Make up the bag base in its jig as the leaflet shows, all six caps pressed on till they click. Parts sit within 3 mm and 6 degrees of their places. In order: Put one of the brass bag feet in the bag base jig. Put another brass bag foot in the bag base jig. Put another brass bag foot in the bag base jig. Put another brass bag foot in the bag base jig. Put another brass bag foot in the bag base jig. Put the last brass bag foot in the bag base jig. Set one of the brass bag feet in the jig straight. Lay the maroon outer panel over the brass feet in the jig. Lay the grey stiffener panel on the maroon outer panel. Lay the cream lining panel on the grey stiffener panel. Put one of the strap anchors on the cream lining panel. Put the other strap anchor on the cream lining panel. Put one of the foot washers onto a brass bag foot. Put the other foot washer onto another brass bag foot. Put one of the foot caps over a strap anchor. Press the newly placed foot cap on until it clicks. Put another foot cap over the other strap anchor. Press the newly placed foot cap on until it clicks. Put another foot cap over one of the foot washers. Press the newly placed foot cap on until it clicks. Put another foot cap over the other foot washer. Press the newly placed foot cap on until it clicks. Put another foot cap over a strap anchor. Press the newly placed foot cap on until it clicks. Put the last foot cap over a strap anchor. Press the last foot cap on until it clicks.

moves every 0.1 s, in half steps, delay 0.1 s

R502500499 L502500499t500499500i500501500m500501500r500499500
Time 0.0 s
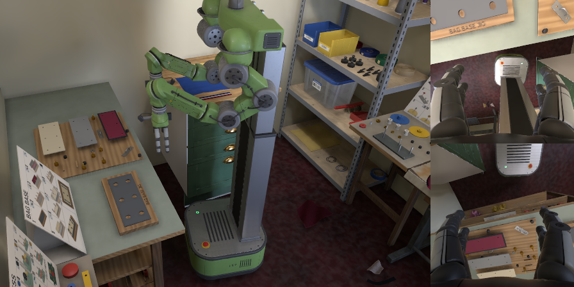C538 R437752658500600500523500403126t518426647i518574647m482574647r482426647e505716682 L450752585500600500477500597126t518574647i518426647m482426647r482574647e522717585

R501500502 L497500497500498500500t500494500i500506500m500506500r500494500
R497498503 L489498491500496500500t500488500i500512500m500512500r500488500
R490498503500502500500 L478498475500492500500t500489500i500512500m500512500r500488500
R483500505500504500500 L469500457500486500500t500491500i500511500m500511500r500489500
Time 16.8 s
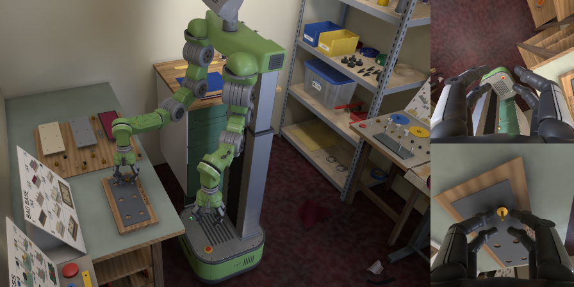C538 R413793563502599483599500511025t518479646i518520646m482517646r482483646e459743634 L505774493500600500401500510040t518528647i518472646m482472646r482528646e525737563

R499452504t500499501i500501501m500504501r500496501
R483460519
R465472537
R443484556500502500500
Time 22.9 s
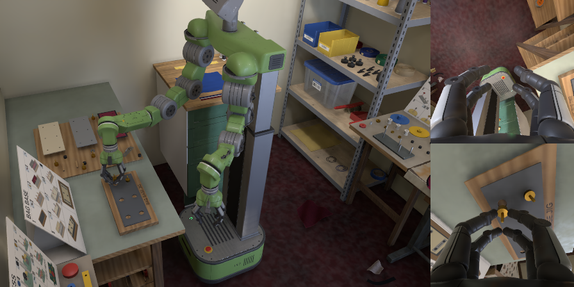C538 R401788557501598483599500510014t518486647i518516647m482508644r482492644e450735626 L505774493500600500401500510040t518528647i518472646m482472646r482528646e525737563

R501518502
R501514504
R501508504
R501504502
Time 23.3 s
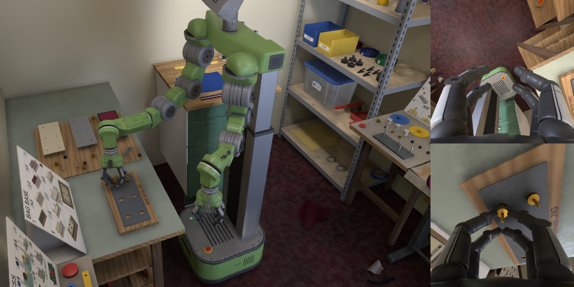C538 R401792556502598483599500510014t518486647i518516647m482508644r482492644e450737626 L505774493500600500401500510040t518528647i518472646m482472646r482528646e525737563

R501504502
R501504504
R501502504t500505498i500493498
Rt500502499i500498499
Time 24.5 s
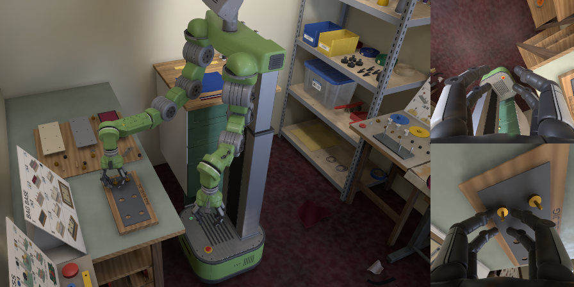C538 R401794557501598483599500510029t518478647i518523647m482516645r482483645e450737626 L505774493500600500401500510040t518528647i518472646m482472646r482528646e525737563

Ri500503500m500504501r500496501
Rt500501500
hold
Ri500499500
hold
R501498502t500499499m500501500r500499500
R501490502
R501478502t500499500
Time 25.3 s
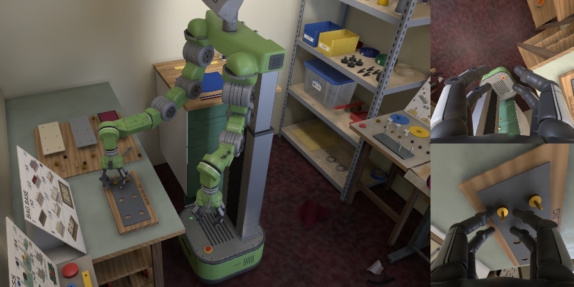C538 R401794557501598483599500510031t518478647i518525646m482522646r482478646e450737626 L505774493500600500401500510040t518528647i518472646m482472646r482528646e525737563

R501464504i500498500
R499456504t500501500
R492464515502502499500t500503499i500496499m500496499r500504499
R480478526502504499500t500501500i500498500m500499500r500501500
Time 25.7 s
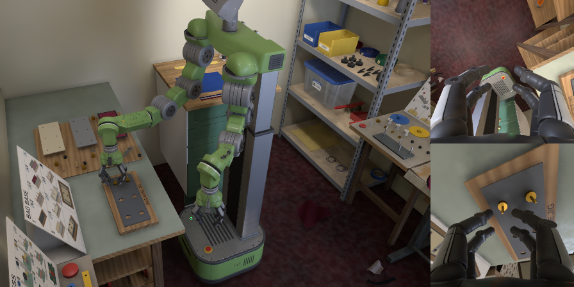C538 R401788557501598482599501510030t518477647i518524646m482522646r482477646e450736626 L505774493500600500401500510040t518528647i518472646m482472646r482528646e525737563

R467490547500504500500
R453494563500506500500
R443496578500508500500
R438494584500510500500m500501500
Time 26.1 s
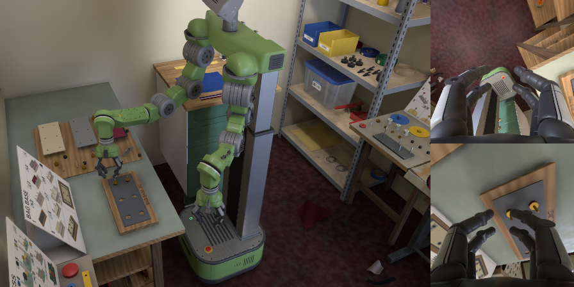C538 R394785565501599483600500507027t518478647i518522646m482521646r482479646e448735630 L505774493500600500401500510040t518528647i518472646m482472646r482528646e525737563

R439498586499510498500
R437498584500510500500
R437500584500510500500
R438500584500510500500
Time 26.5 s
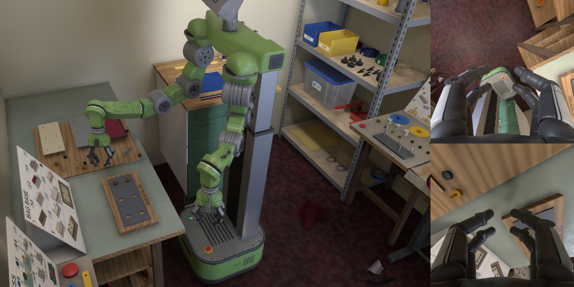C538 R381784583500598482600500500027t518478647i518522646m482522646r482479646e443736638 L505774493500600500401500510040t518528647i518472646m482472646r482528646e525737563

R438498584502510499500
R442498581502510501500
R451504568501508502500
R463512552500506500500
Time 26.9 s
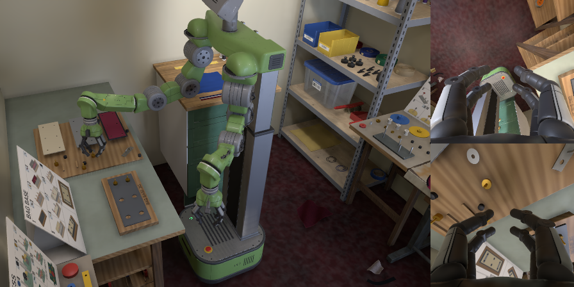C538 R368784600499598483600500492027t518478647i518522646m482522646r482479646e437734645 L505774493500600500401500510040t518528647i518472646m482472646r482528646e525737563

R478516533500504500500
R492518515
hold
R501502502
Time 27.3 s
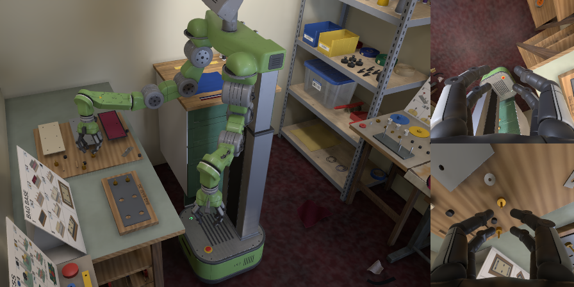C538 R362788608499598482599499489027t518478647i518522646m482522646r482479646e434735648 L505774493500600500401500510040t518528647i518472646m482472646r482528646e525737563

hold
hold
R501508502
R501518502501500502500
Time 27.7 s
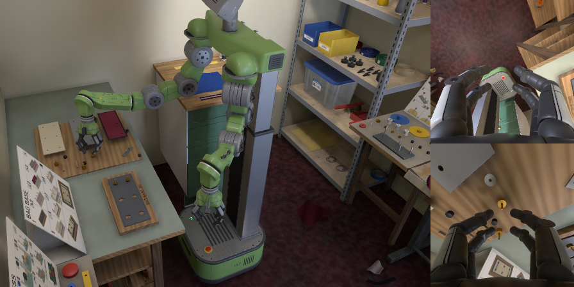C538 R362788608499598483599500489027t518478647i518522646m482522646r482479646e434735648 L505774493500600500401500510040t518528647i518472646m482472646r482528646e525737563

R502528501
R502530499
R502528501
R502524501
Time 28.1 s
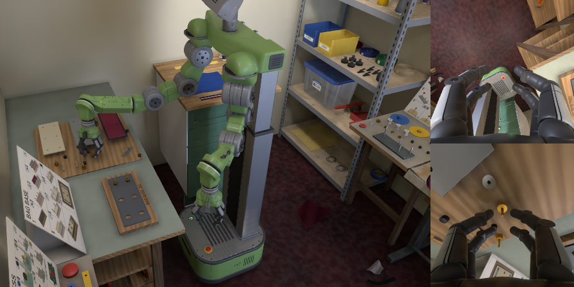C538 R362794608498599483599500489027t518478647i518522646m482522646r482479646e434737648 L505774493500600500401500510040t518528647i518472646m482472646r482528646e525737563

R502516501
R501508502
hold
hold
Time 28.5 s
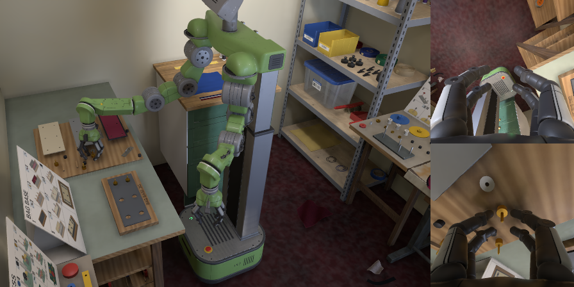C538 R362798608498599483599500489027t518478647i518522646m482522646r482479646e434738648 L505774493500600500401500510040t518528647i518472646m482472646r482528646e525737563

Rt500503500i500498500m500498500r500502500
Rt500505500i500492500m500492500r500504500
Rt500505500i500496500m500490500
Rt500505500i500495500m500496500r500504500
Rt500505500i500495500m500496500r500504500
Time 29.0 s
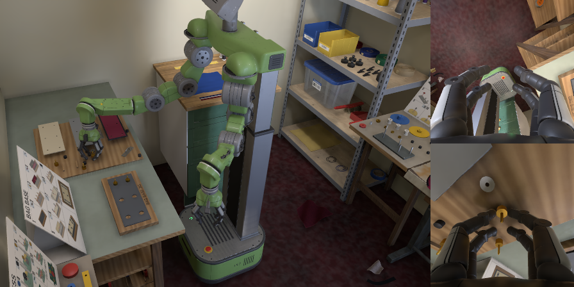C538 R362798608498598483599500489018t518483647i518517646m482515646r482482646e435738648 L505774493500600500401500510040t518528647i518472646m482472646r482528646e525737563

Rt500500499i500499500r500504500
Rt500499499i500500499r500504500
Rt500505499i500494498m500496499r500503499
Rt500509498i500490497m500493497r500506497
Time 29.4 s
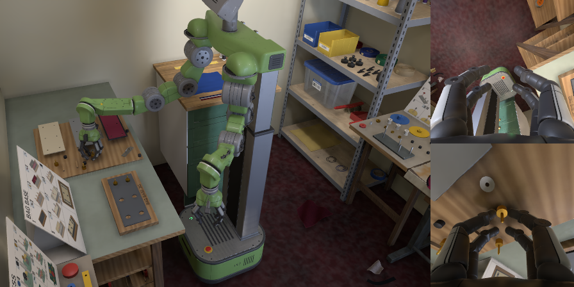C538 R362798608498599483599500489017t518483646i518517647m482512646r482487646e435738648 L505774493500600500401500510040t518528647i518472646m482472646r482528646e525737563

Rt500508498
Ri500490497
hold
Rr500501500
hold
R502488501
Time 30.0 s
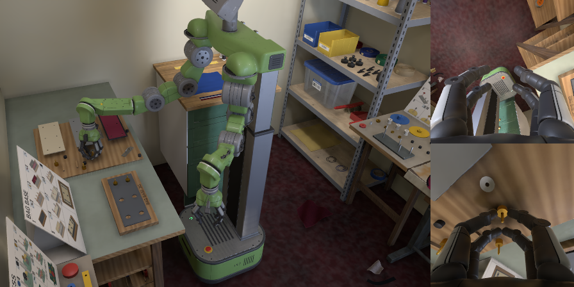C538 R362798608498599483599500489014t518485647i518516647m482506644r482491644e435738648 L505774493500600500401500510040t518528647i518472646m482472646r482528646e525737563

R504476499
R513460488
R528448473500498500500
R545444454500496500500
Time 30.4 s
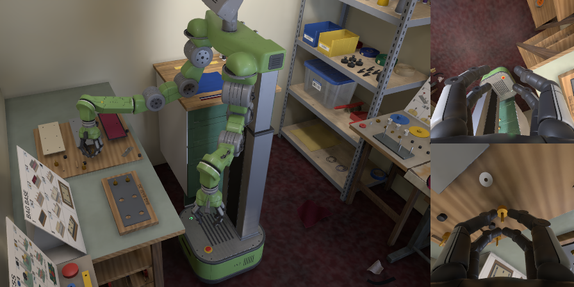C538 R363792606498598483599501489014t518485647i518516647m482506644r482492644e435738648 L505774493500600500401500510040t518528647i518472646m482472646r482528646e525737563

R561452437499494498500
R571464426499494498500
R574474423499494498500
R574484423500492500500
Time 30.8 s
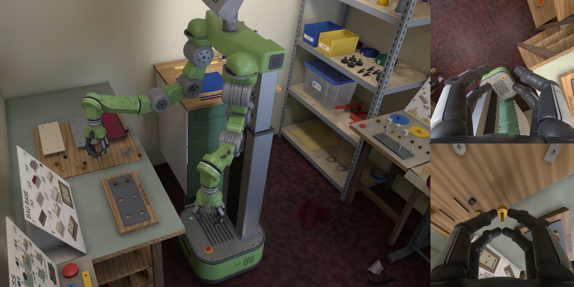C538 R376783592498598483600501493014t518485647i518516647m482506644r482492644e441737643 L505774493500600500401500510040t518528647i518472646m482472646r482528646e525737563

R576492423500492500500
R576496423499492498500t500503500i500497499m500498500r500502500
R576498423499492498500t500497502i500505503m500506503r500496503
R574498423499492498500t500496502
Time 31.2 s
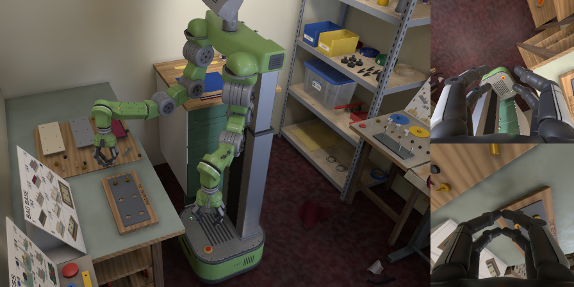C538 R392781575499599483600500499000t518492645i518507644m482506644r482492644e448738637 L505774493500600500401500510040t518528647i518472646m482472646r482528646e525737563

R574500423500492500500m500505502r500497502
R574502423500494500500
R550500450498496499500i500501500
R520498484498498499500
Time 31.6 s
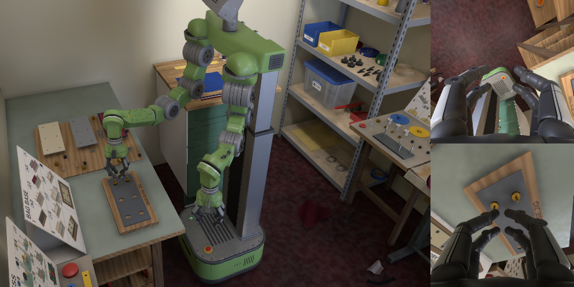C538 R407782558500599484600500504007t518488647i518512647m482512647r482488647e453737629 L505774493500600500401500510040t518528647i518472646m482472646r482528646e525737563

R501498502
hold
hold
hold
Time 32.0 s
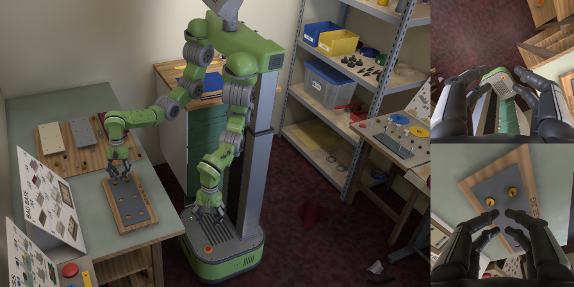C538 R408782558501599483600500504008t518488647i518512647m482512647r482488647e454737628 L505774493500600500401500510040t518528647i518472646m482472646r482528646e525737563

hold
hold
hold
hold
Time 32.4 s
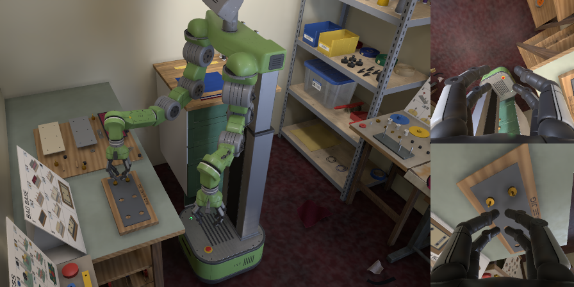C538 R408782557501599483600500504008t518488647i518512647m482512647r482488647e454737628 L505774493500600500401500510040t518528647i518472646m482472646r482528646e525737563

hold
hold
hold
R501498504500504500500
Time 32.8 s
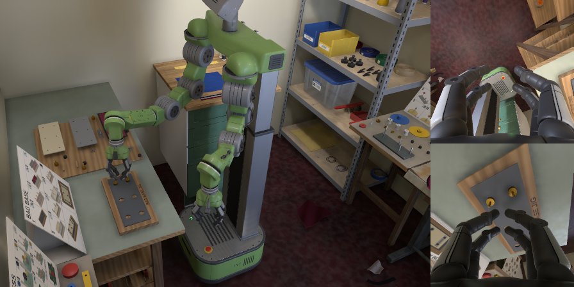C538 R408782558501599483600500504008t518488647i518512647m482512647r482488647e454737628 L505774493500600500401500510040t518528647i518472646m482472646r482528646e525737563

R498498507500508500500t500497500i500503500m500503500r500497500
R494498510500516500500t500492500i500508500m500509500r500492500
R492500515500522500500t500491500i500509500m500510500r500490500
R491500519502530499500i500507500
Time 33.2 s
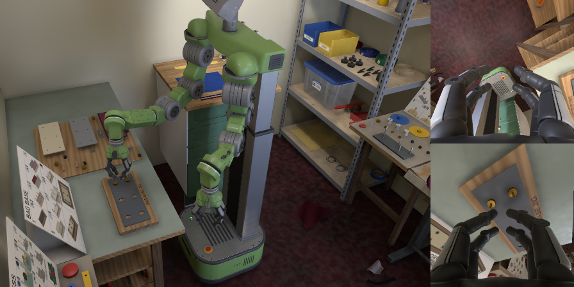C538 R407781559499599483600500496018t518483647i518516647m482517647r482484647e454738628 L505774493500600500401500510040t518528647i518472646m482472646r482528646e525737563

R489498522502534499500t500497500
R489498522502536499500
R490500524502536499500
R490500524500536500500
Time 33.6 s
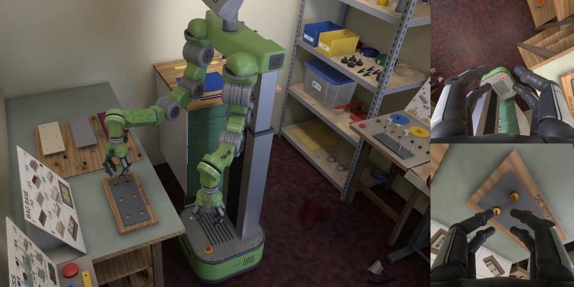C538 R404782563496599485596500471027t518478647i518522647m482522647r482478647e454739630 L505774493500600500401500510040t518528647i518472646m482472646r482528646e525737563

R491500526500536500500
R491500527502536499500
R491498527502536499500
R491498527502536499500
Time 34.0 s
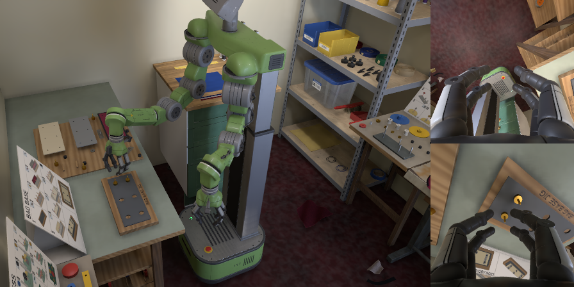C538 R402782568492599487585500447027t518478647i518522647m482522647r482478647e455741632 L505774493500600500401500510040t518528647i518472646m482472646r482528646e525737563

R493500527502536499500
R495500526502536499500
R495500526502538499500
R495500526501538498500
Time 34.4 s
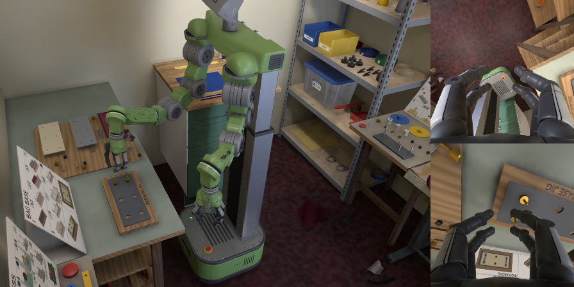C538 R400782573490599491568500426027t518478647i518522647m482522647r482478647e456743634 L505774493500600500401500510040t518528647i518472646m482472646r482528646e525737563

R496500528501536498500
R498500530502536499500
R497498528500536500500
R499498527499536498500
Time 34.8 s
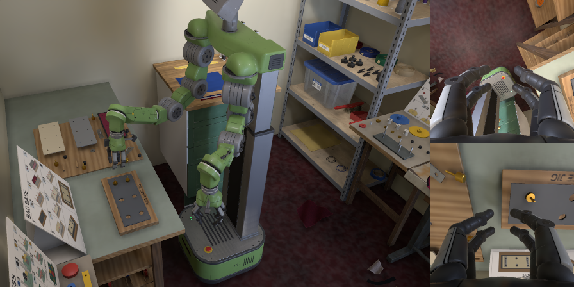C538 R399782579488599494545500411027t518478647i518522647m482522647r482478647e456744636 L505774493500600500401500510040t518528647i518472646m482472646r482528646e525737563

R499500527501536498500
R499500527502536499500
R499500527502536499500
R502500529499536498500
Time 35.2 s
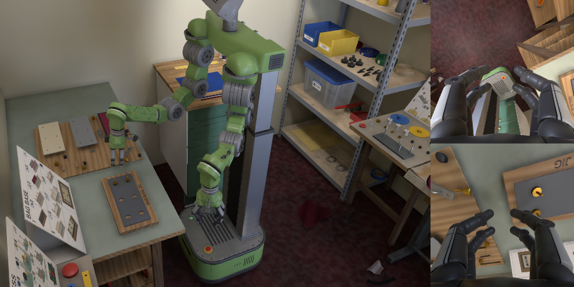C538 R399782584488599498520500402027t518478647i518522647m482522647r482478647e457745638 L505774493500600500401500510040t518528647i518472646m482472646r482528646e525737563

R503500526499536498500
R503500526499536498500
R503500526501536498500
R503500526499536498500
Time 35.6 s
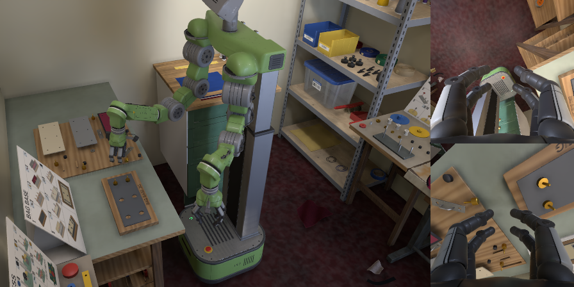C538 R400783590489599500493500400027t518478647i518522647m482522647r482478647e457747640 L505774493500600500401500510040t518528647i518472646m482472646r482528646e525737563

R503500524500536500500
R505502524499536498500
R505502524499538498500e505494509 Le500502500
R505502524499538498500
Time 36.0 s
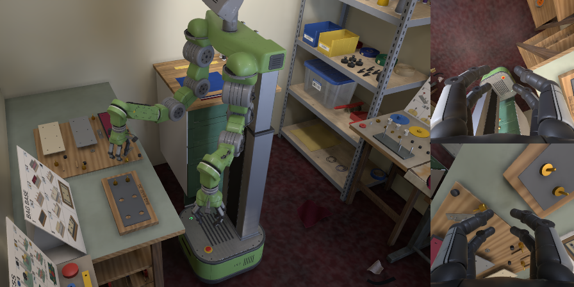C538 R400783594491600503467499406027t518478647i518522647m482522647r482478647e458748642 L505774493500600500401500510040t518528647i518472646m482472646r482528646e525737563

R507502523499536498500
R507504523499536498500
R506502521500536500500
R506502521500536500500
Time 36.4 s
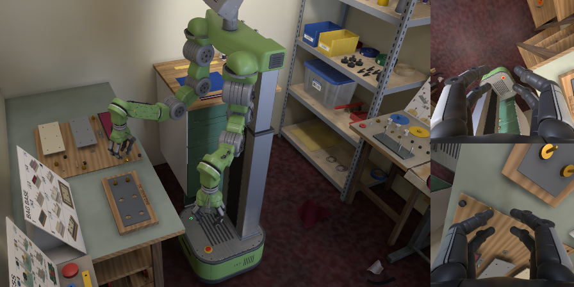C538 R401783599493600504442500418027t518478647i518522647m482522647r482478647e459748645 L505774493500600500401500510040t518528647i518472646m482472646r482528646e525737563

R506502521499536498500
R505502519499536498500
R505504519499536498500
R507504519499536498500
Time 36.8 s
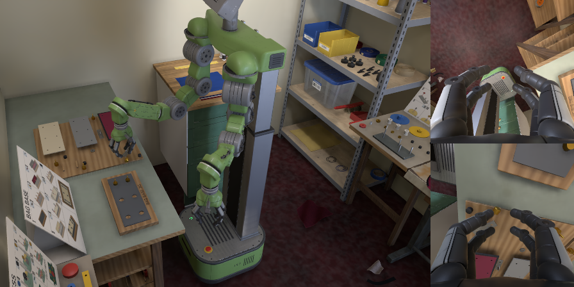C538 R403784602495600506423500436027t518478647i518522647m482522647r482478647e460749646 L505774493500600500401500510040t518528647i518472646m482472646r482528646e525737563

R507504519498536499500
R505504519498536501500
R505506517500536500500
R506506515499536498500
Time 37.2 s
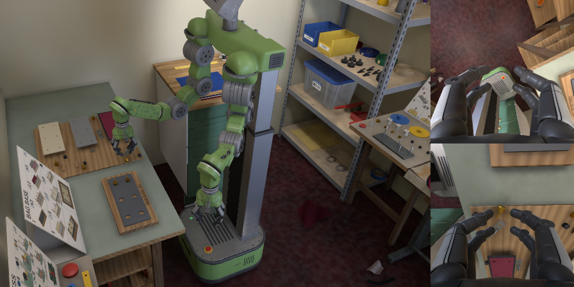C538 R404785606497600506409500459027t518478647i518522647m482522647r482478647e461750648 L505774493500600500401500510040t518528647i518472646m482472646r482528646e525737563

R506506515498536499500
R504508515498532501500
R504508513500526500500
R502504508500514500500
